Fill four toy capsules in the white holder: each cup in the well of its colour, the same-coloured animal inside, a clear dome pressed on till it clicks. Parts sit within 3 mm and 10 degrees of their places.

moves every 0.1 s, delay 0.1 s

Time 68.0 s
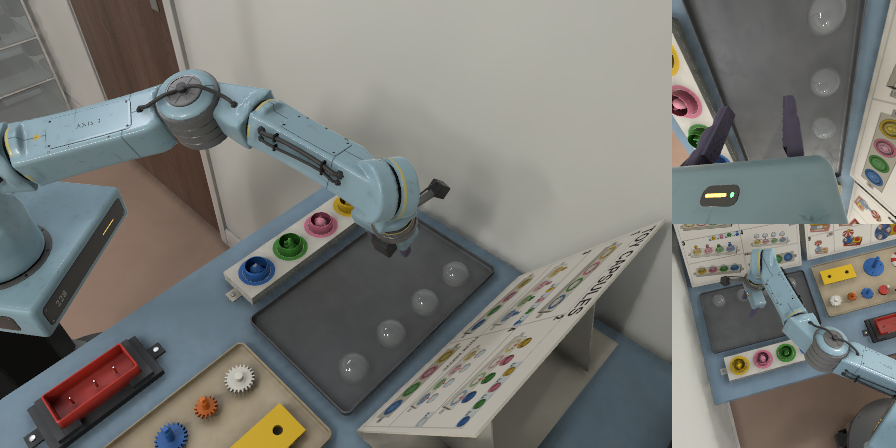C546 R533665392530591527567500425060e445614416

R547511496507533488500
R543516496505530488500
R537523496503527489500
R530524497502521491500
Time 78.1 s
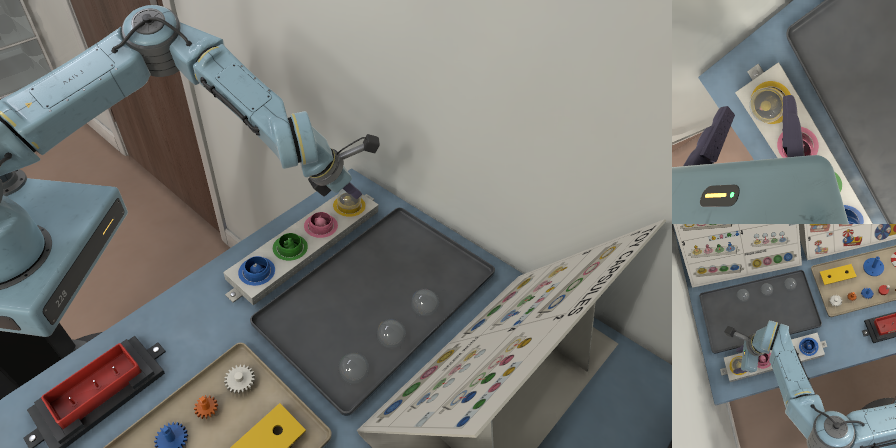C546 R509663433554581524541500409061e417601465

R517467465500506501500
R522480456499507501500
R523490451499508501500
R523502451500508501500
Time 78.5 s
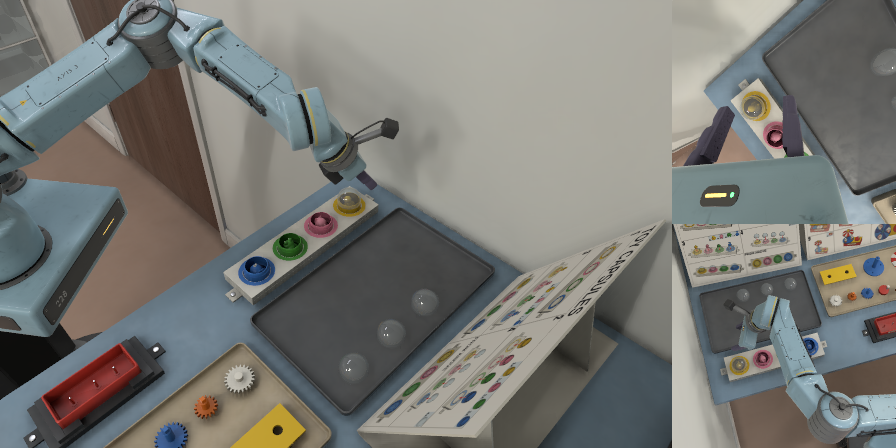C546 R517651417554582519533500406061e426598453

R523509450500508501500e527518466
R523515452499508501500
R522520454500507501500
R522524455500507501500
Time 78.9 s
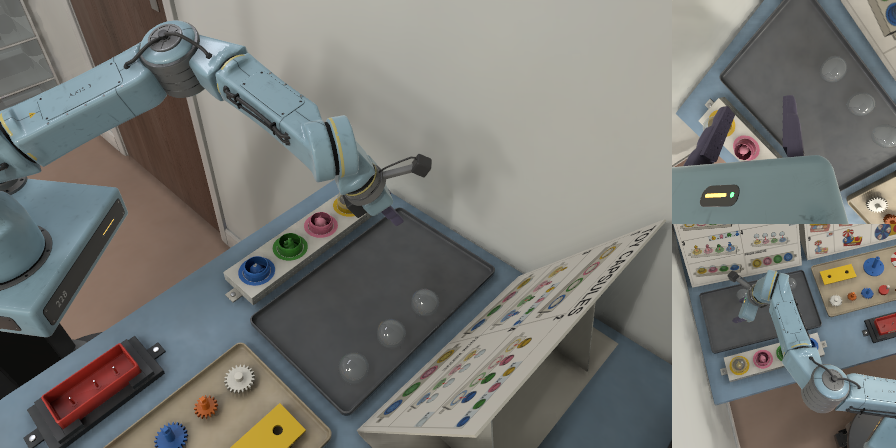C546 R528655396554583512521500402061e437606437

R521527456500507500500
R519533461500506500500e517531465
R516537466500506500500e515533468
R510531479e508526481
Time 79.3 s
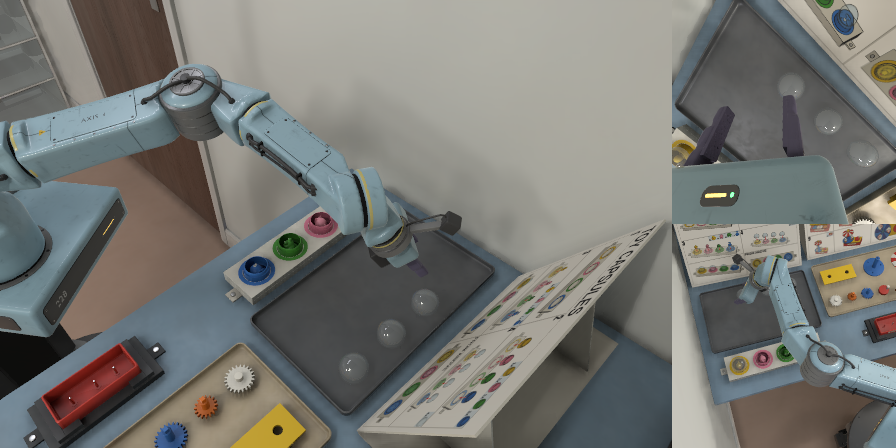C546 R536668378554584506511500401061e445619422

R504521491e504516491
R501511498e501507498
hold
R500500501
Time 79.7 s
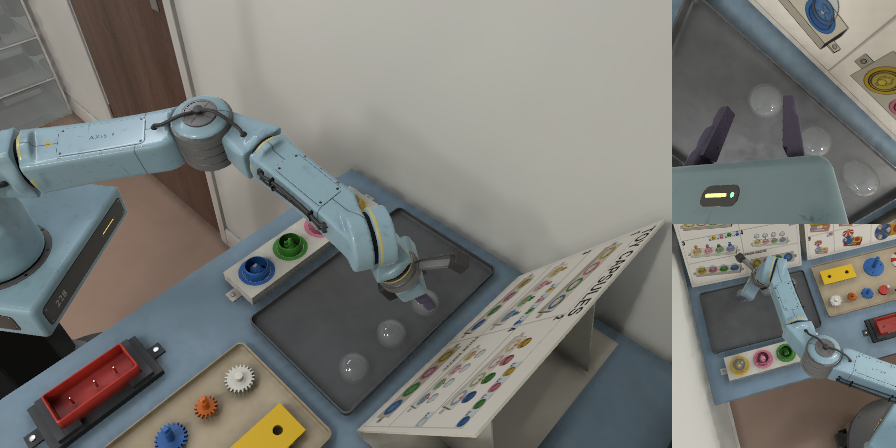C546 R538676374555584505509500400061e446623419

hold
hold
hold
R502514502
R504526504
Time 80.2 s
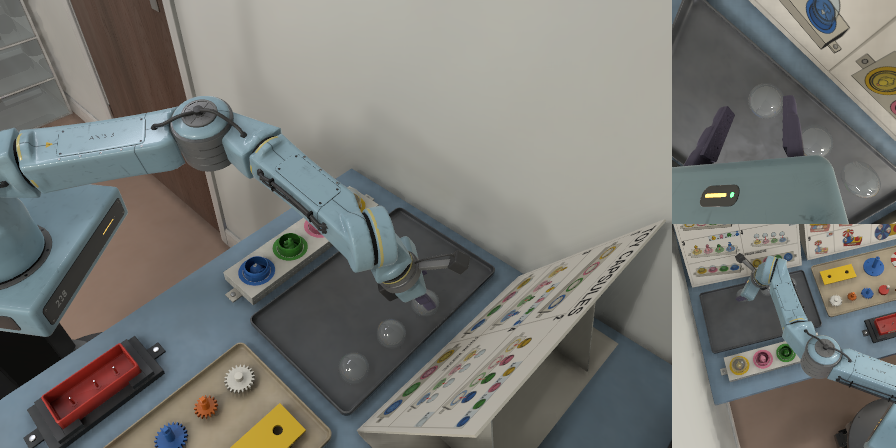C546 R539678374555584505509500400061e446624419

R504523503
R501511501
R500504500
R500503500
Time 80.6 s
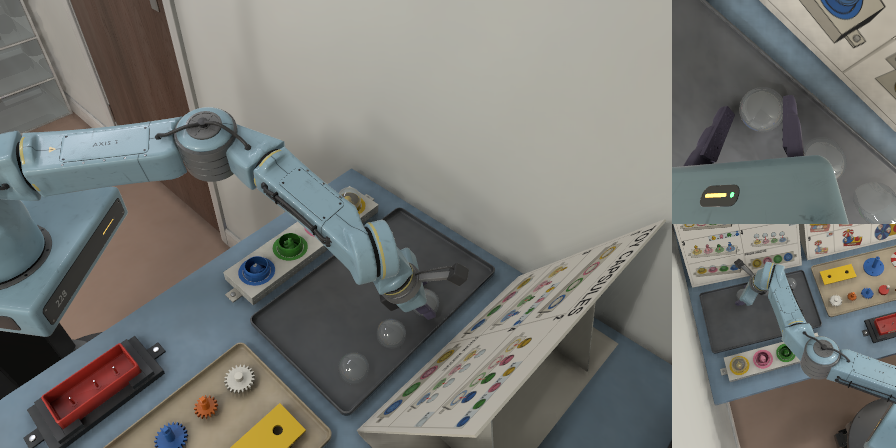C546 R540685375555584505509500400061e446628419

hold
R500500500500501500479
R500500501
hold
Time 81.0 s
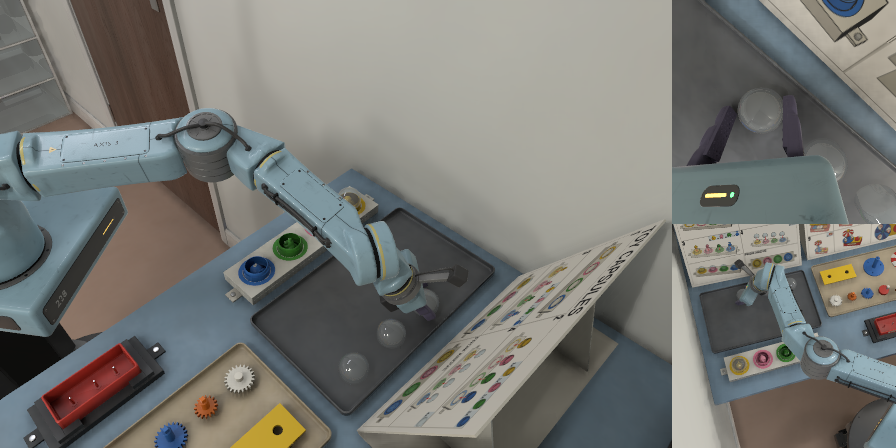C546 R540685375555584505509500400049e446628419

hold
hold
hold
R498491502500499500500
R494481506500498500490
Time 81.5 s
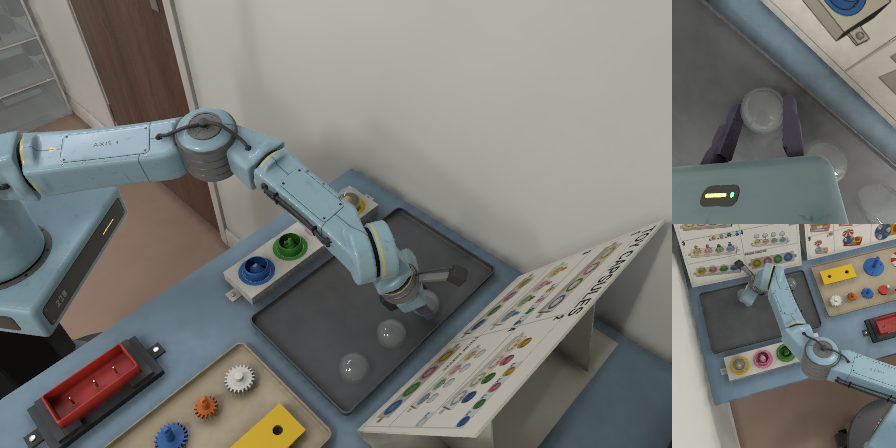C546 R540685375555584505509500400046e446627420

R483474517500497500500e492478526
R472473528500496501500e486473540
R466473536500494501500e481470545
R465476537500494501500e478469543
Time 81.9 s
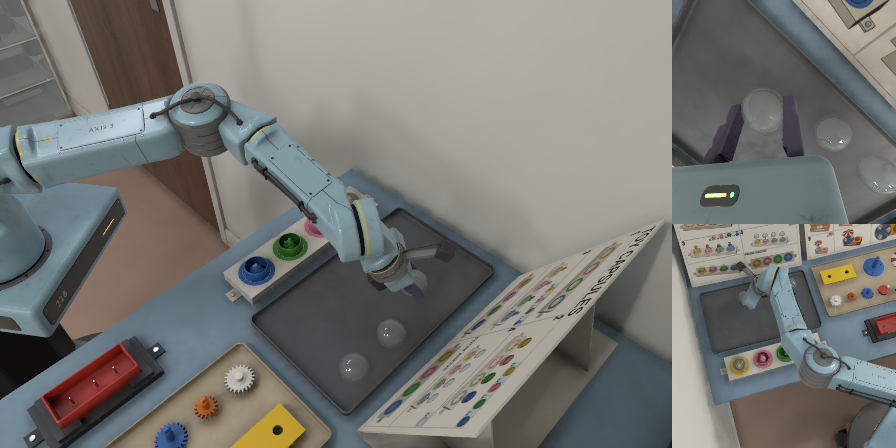C546 R531674384554584508514500401045e441616434

R463480537500494500500e476471541
R463483537500494500500e474473538
R463486538500494501500e472475536
R462488540500493501500e470476535
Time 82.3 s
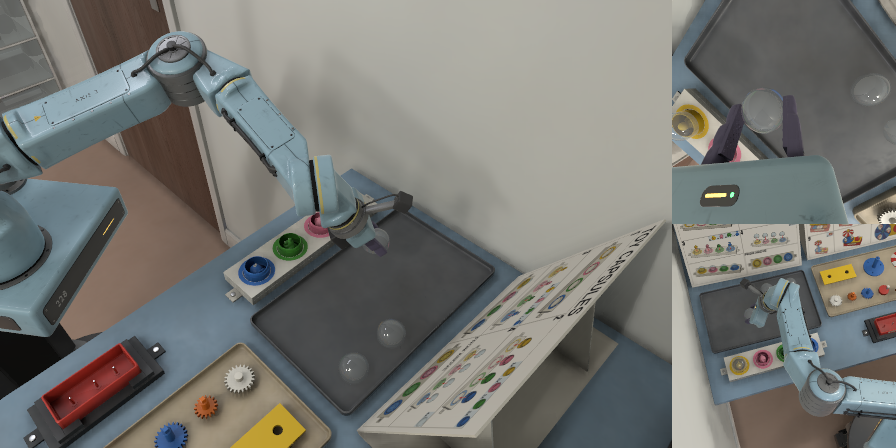C546 R515666400554583513524500403045e429604451

R462494540500493501500e469481534
R463502539500494501500
R469519532500495500500
R478532523500496500500
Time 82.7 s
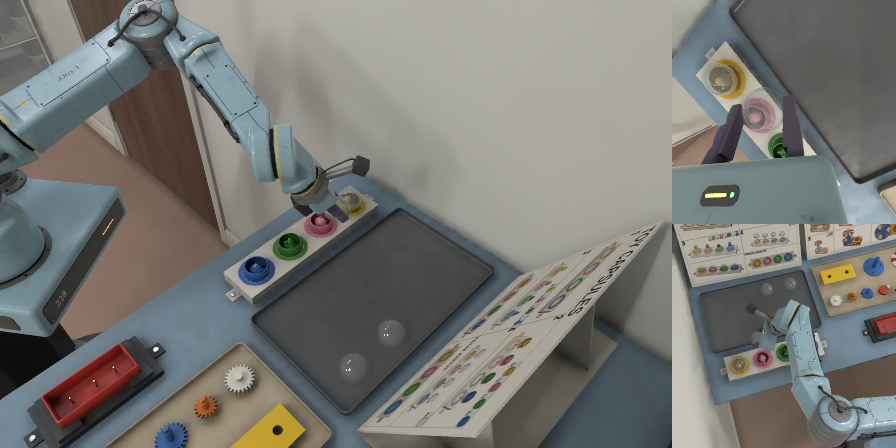C546 R498665416552584518533500406045e417599464

R489528512
R496514504
R499505500
R500503499
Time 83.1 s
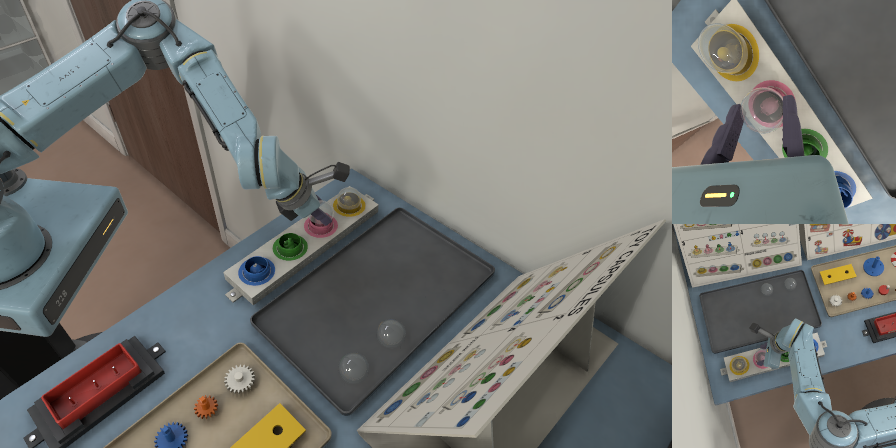C546 R494674421551584519535500406047e416603467

hold
hold
hold
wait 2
R500501501
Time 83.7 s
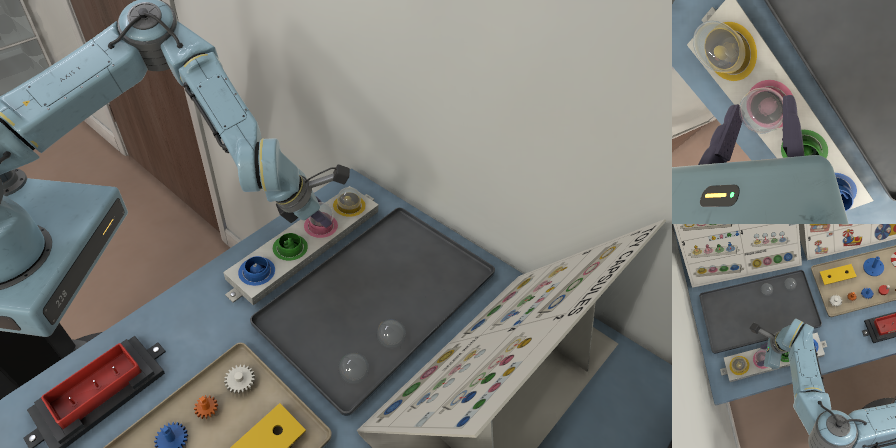C546 R494675420551584519535500406048e416603467

R500502501
R500505501
R500506500
R500506500e501508502
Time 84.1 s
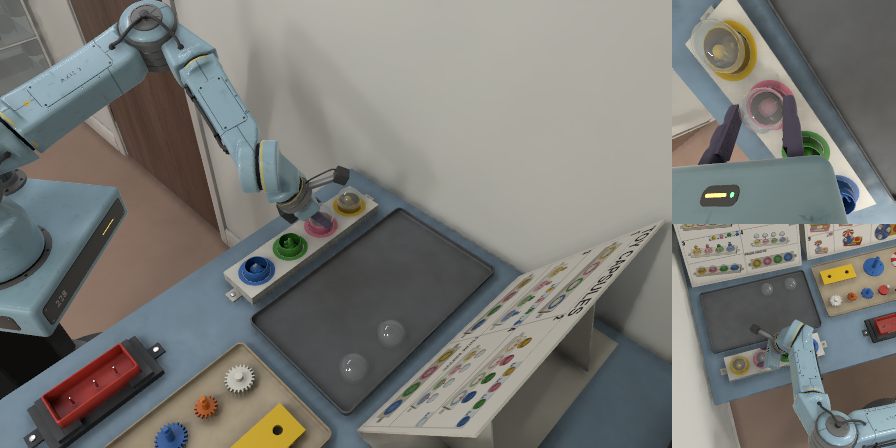C546 R494677421551584519535500406048e417604467

R499505500
hold
hold
hold
R500504500
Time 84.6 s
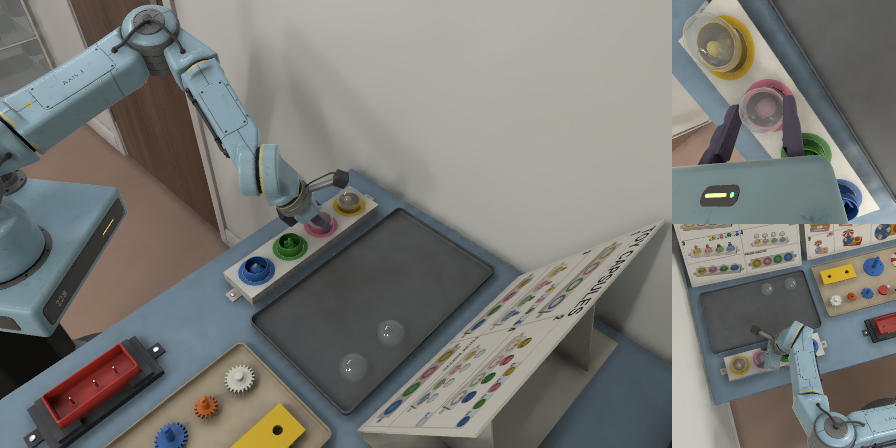C546 R494678421551584519535500406048e417606468

R500507500
R500509500
R500511500
R500512500498499501500
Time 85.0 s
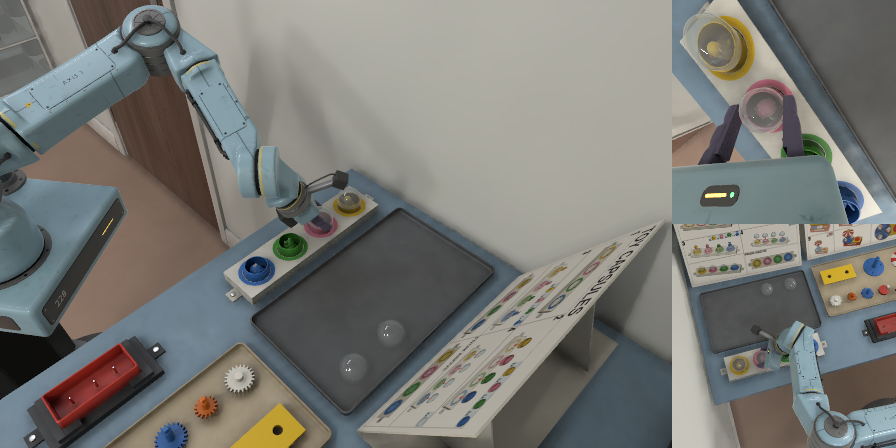C546 R494678421552583521535501406048e417606467

hold
R500510500
R500510500498500501500
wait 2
R500504500
R500499500
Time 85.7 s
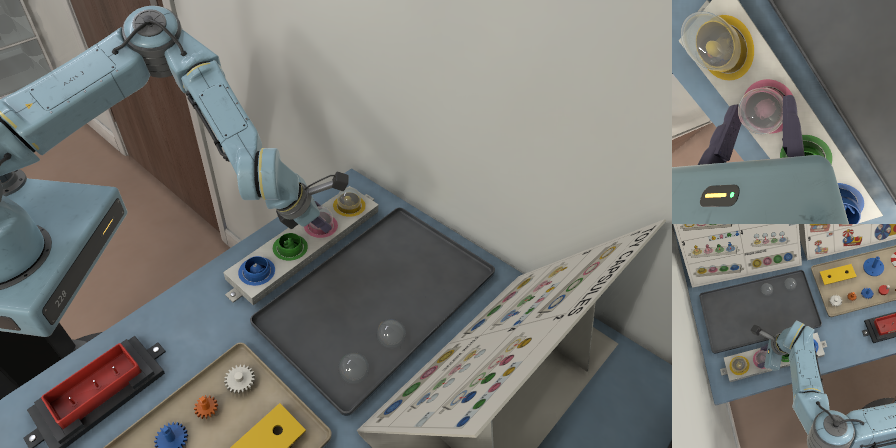C546 R494679421552583521536502407048e417606467

R500496500
R500494500
R500496500
hold
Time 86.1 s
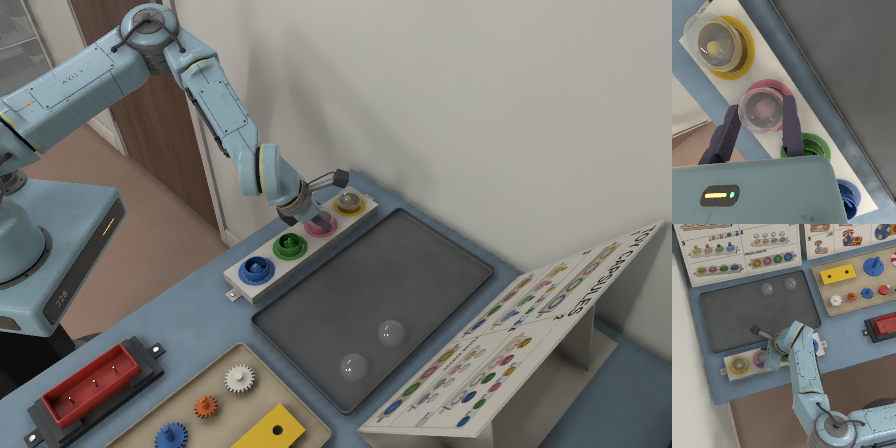C546 R494677421551584519536500407048e417605467

hold
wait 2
R500503499
R500505499
R500504500
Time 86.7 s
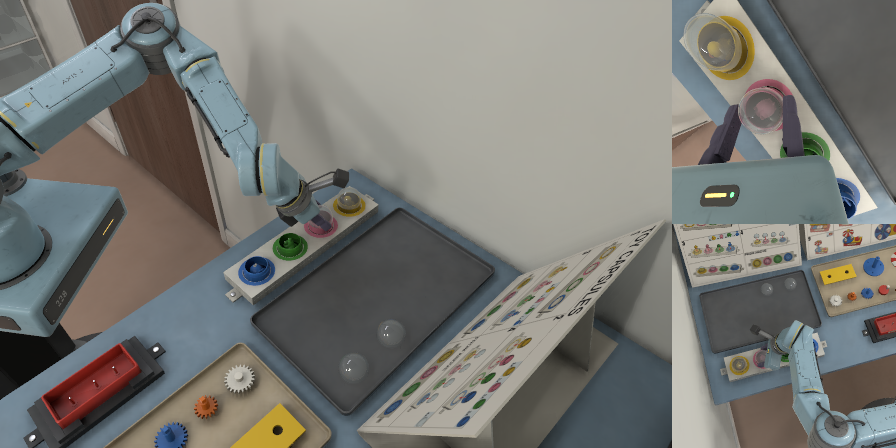C546 R494678420551584519536500407048e417606467

R500502500500500500510
R500500500500500500509
hold
hold
hold
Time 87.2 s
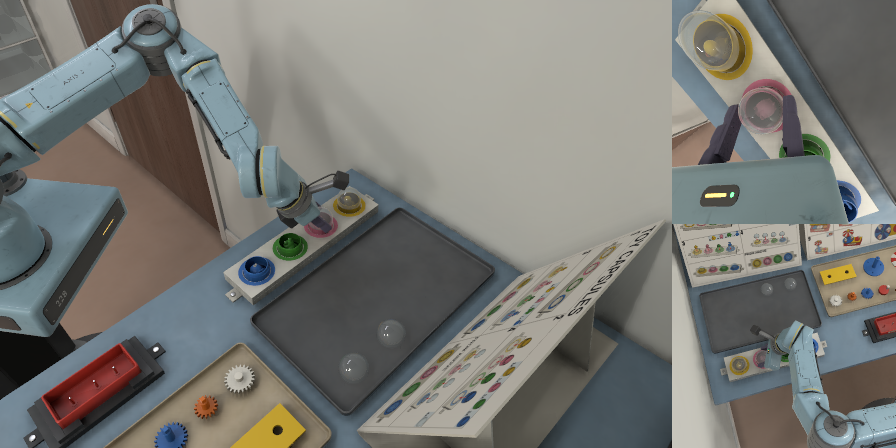C546 R494678420551584519536500407049e417606467

hold
hold
R501499499
R501497498
R501497498
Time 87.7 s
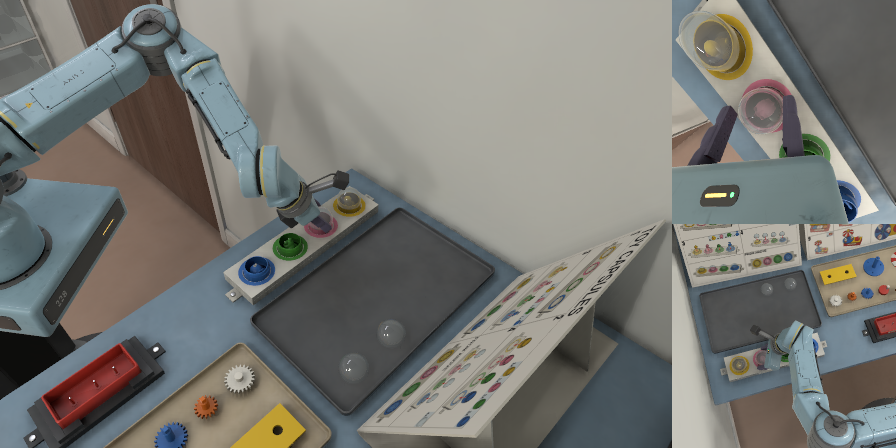C546 R494678420551584519536500407057e417605467

hold
hold
hold
R500487500500500500503e497492500
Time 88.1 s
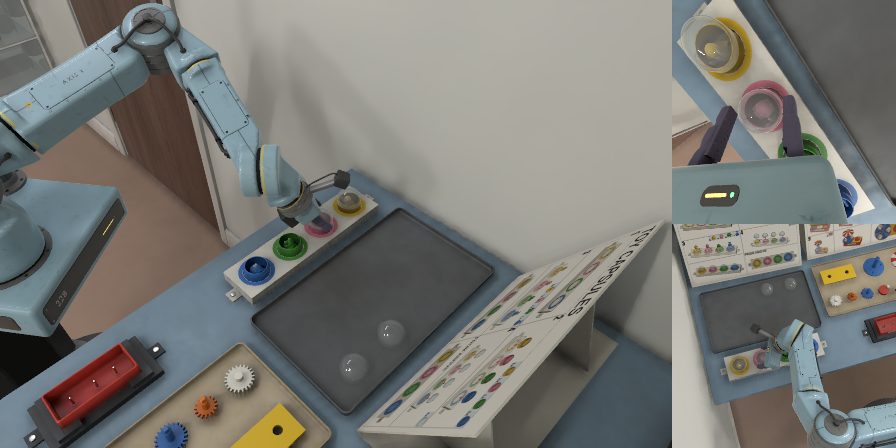C546 R494677420551584519536500407057e417605466

R500472499e494482499
R502458494500501500500e494473494
R505453486500502500500e496469488
R511456474500505500500e504474480
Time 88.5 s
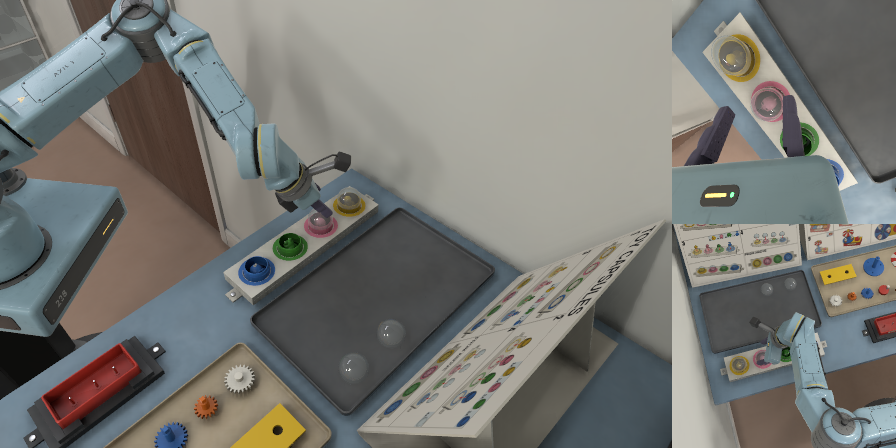C546 R495661417551584519534500406060e415594464

R515466464500507501500e513484475
R520479455500508501500e521495471
R521491451500508500500e526504469
R522502450500508500500e528512468
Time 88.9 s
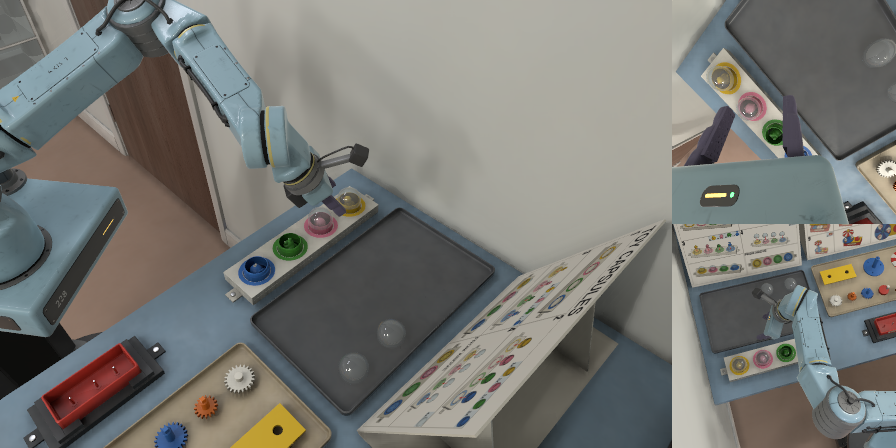C546 R503651399552584513524500403060e423591452

R521509451500508500500
R521515452500508500500
R521519452500508500500
R520523453499508500500
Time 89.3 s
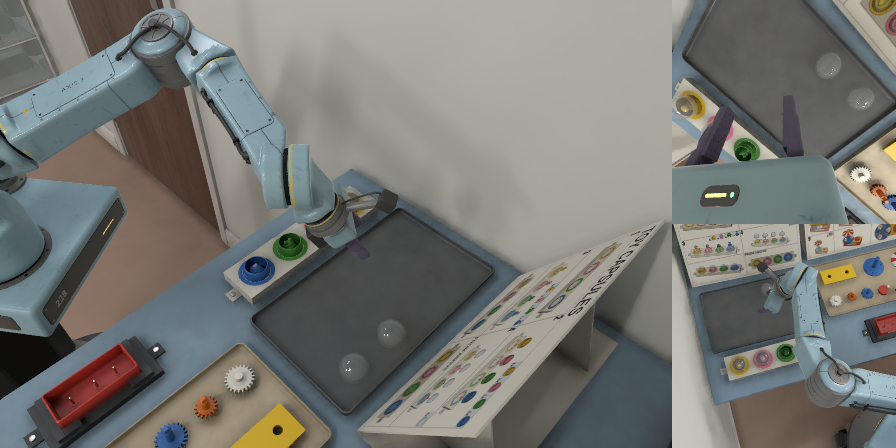C546 R513657378553585507511501401060e435599437

R518527456499508500500e521531468
R517534460500507500500e519535469
R515537466500506500500e516534471
R510531478e510527481
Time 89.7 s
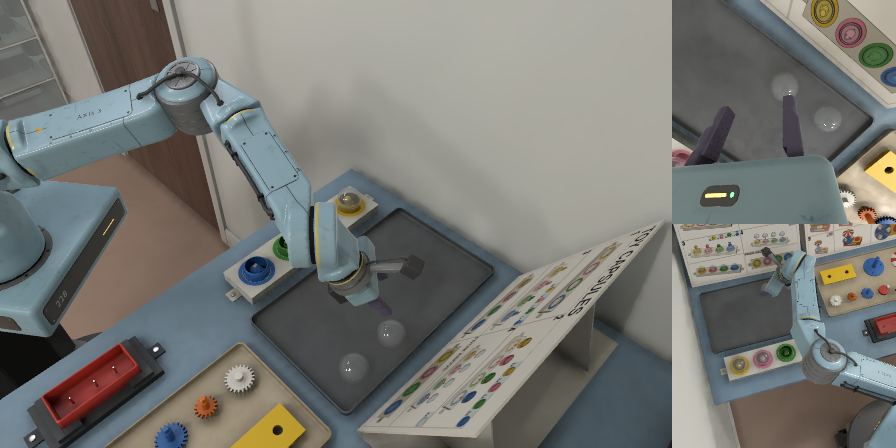C546 R521670360552585500501500400060e444613423

R504522491500501499500e505518492
R501510499e501508500
R500504500e500503501
Re500500500
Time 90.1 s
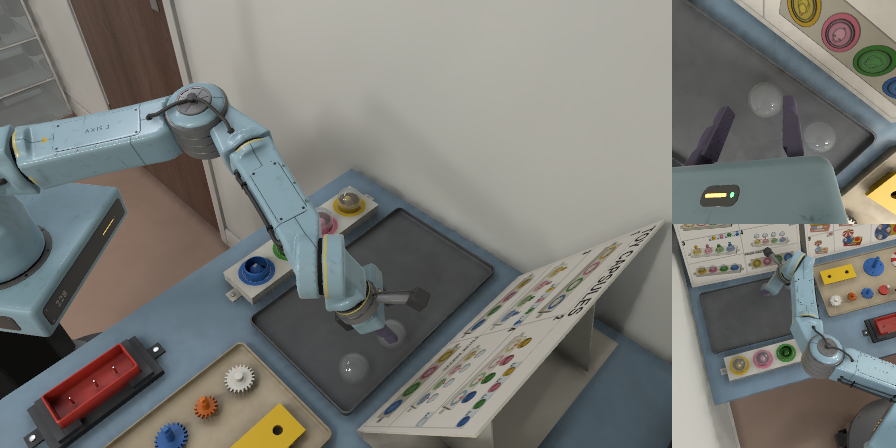C546 R522676358553585500500500400060e445618421

hold
hold
hold
R503514502
R504526503
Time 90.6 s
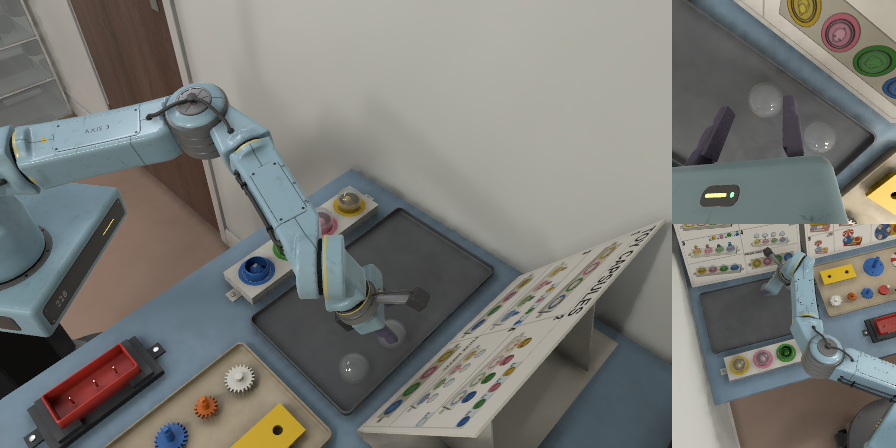C546 R522678358553585500500500400060e445619421

R503523502
R501511501
R500505500
hold
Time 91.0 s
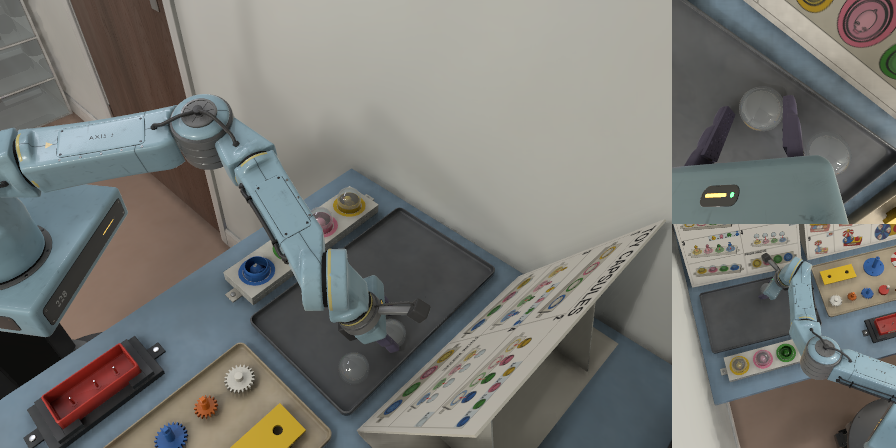C546 R523685359553585500500500400060e446623420

R500501500
R500500500500500500480
hold
hold
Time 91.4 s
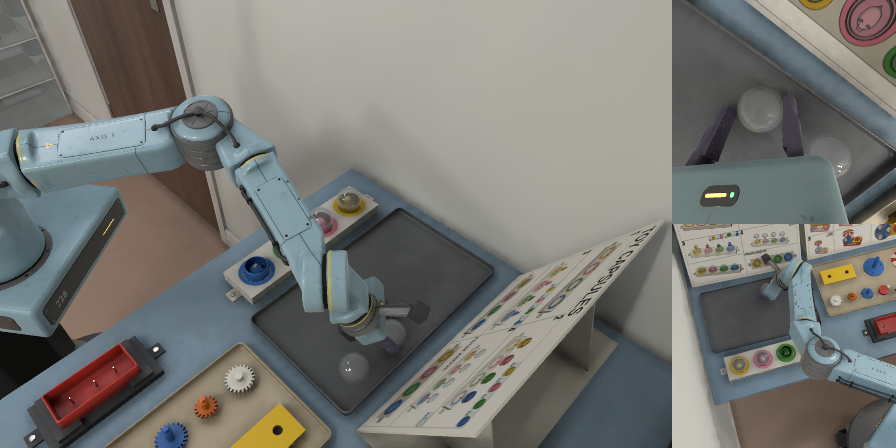C546 R523685359553585500500500400050e446623420

hold
hold
hold
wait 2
R498491502500500500490
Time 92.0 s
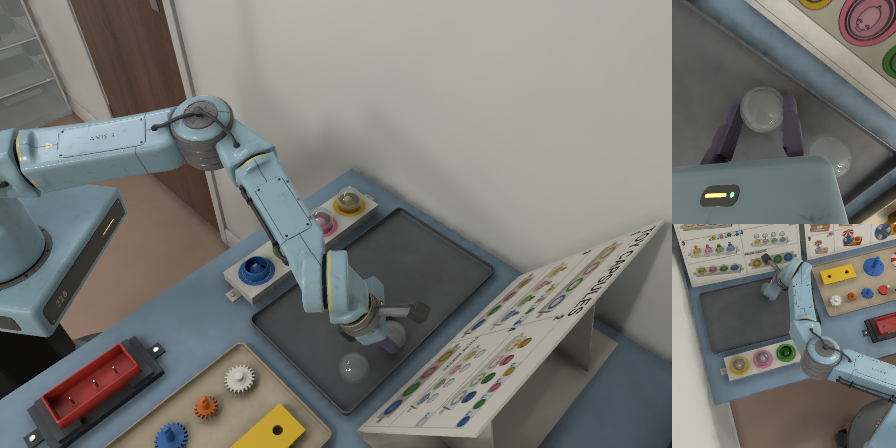C546 R523685359553585500500500400046e446623420

R494481507
R484474518500497500500e492479522
R474472530500495500500
R468474536500494500500
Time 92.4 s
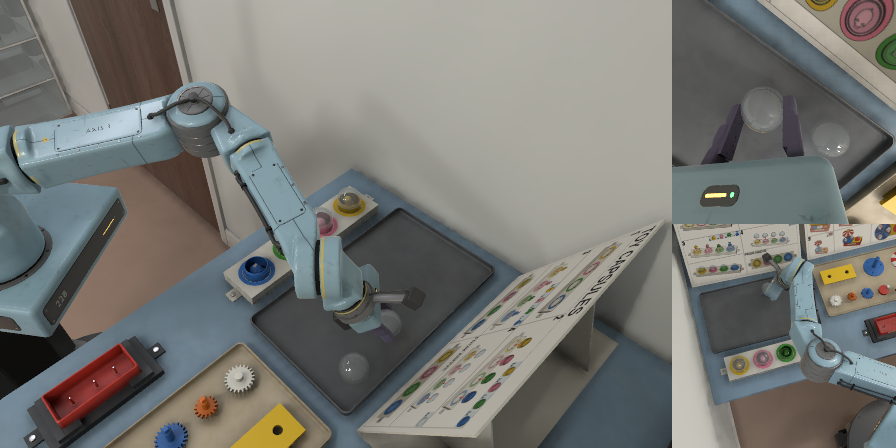C546 R518677364554584501503500400046e442614429

R465477538500494501500
R465481539500494501500
R464482540500493501500e474472536
R463485540500493501500e472475535
